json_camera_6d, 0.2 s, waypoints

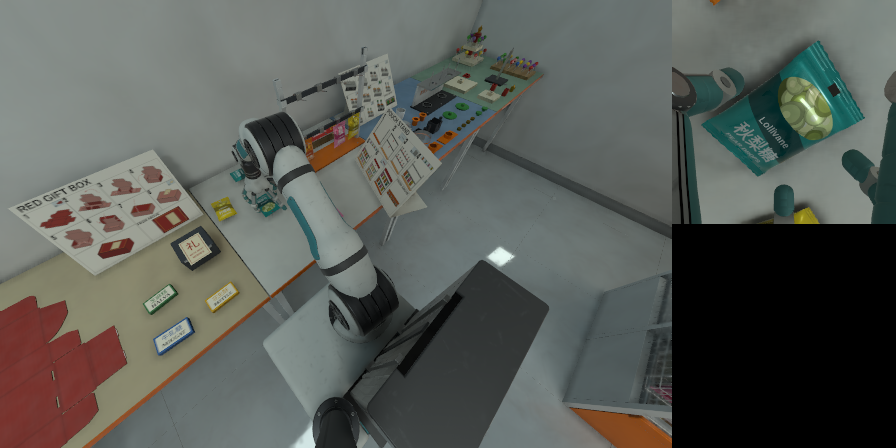R -319 -106 990, 0 57 82, -72 56 -40, 98, tips 0 -57 147, 110 -35 132, 33 46 147, -33 46 147, -113 -37 129. Base. Camera 799, 0 -57 -82
{"arm": {"position": [-0.319, -0.106, 0.990], "rotation": [0.691, 0.594, -0.412, -0.723, 0.564, -0.400], "gripper": 0.098, "thumb": [0.000, -0.057, 0.147], "index": [0.110, -0.035, 0.132], "middle": [0.033, 0.046, 0.147], "ring": [-0.033, 0.046, 0.147], "little": [-0.113, -0.037, 0.129]}, "base": [0.000, 0.000, 0.000]}

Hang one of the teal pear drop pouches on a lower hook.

{"arm": {"position": [-0.322, -0.093, 1.003], "rotation": [0.691, 0.594, -0.412, -0.723, 0.564, -0.400], "gripper": 0.098, "thumb": [0.000, -0.057, 0.147], "index": [0.113, -0.036, 0.129], "middle": [0.034, 0.046, 0.147], "ring": [-0.034, 0.046, 0.147], "little": [-0.113, -0.037, 0.129]}, "base": [0.000, 0.000, 0.000]}
